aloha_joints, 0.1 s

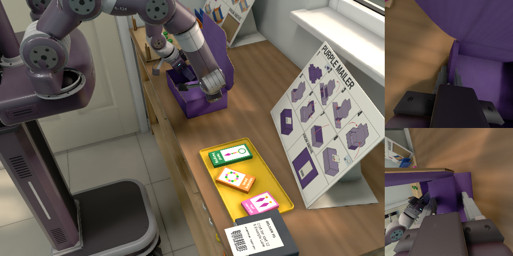R joints 6 46 45 67 81 47 -75, 512 -78 94, 22 70 -68, 4 -70 -71, 63. L joints -8 58 26 97 11 -33 -1, 506 147 24, 53 2 -85, 4 -100 -1, 13. Torso joints 733. Base. Camera 180 -1038 793, 20 74 -65, 95 -31 -7
[-0.142, 1.005, 0.452, 1.691, 0.186, -0.569, -0.009, 0.14, 0.111, 0.809, 0.793, 1.167, 1.417, 0.819, -1.310, 0.67, 0.733, 0.000, 0.000, 0.000]

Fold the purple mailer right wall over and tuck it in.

[-0.144, 1.011, 0.458, 1.688, 0.184, -0.592, -0.007, 0.09, 0.101, 0.806, 0.786, 1.170, 1.405, 0.799, -1.296, 0.67, 0.733, 0.000, 0.000, 0.000]
